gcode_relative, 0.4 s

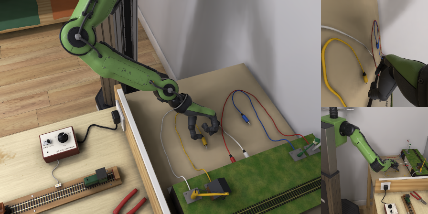R 428 -466 36, 50 -57 -66, 75 66 0, 13, tips 17 27 106, 17 67 108, 6 43 74, -10 41 66. Base. Camera 374 -932 841, -13 54 -83, 94 34 7

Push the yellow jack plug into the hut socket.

G91 G1 X0.0 Y-0.1 Z-2.6 A0.0 B0.0 C0.0 S13.6
